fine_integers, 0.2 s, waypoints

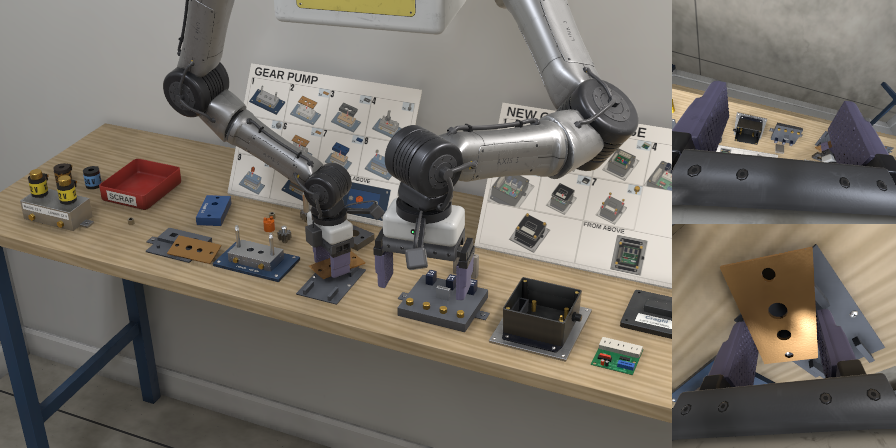R 12 -96 26, 0 0 -100, 63 78 0, 56. L 585 258 414, 0 0 -100, 0 -100 0, 94. Base. Camera 1737 584 1206, -80 -31 -51, -34 94 -4
1221,-9629,2613,10429,29607,5,5567,58486,25786,41400,-31415,-2,-3,9400,0,0,0

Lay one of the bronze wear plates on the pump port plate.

1233,-9627,2611,10430,29595,9,4567,58493,25784,41409,-31416,-1,-6,9400,1,8,1
